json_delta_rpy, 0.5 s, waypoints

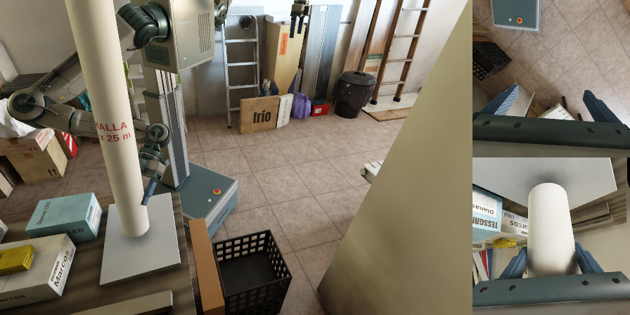R 312 -598 879, 14 -82 -55, 99 17 0, 74. L 451 376 1192, 0 0 -100, 0 100 0, 110. Camera 803 -882 1416, -36 70 -61, 88 48 3

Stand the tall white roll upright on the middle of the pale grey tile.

{"right": {"position": {"x": 0.7, "y": 2.5, "z": 3.4}, "rotation": {"roll": 1.0, "pitch": 0.1, "yaw": 0.0}, "grip": 0.60}, "left": {"position": {"x": -0.7, "y": 1.3, "z": -0.1}, "rotation": {"roll": -0.1, "pitch": -0.1, "yaw": 0.0}}}
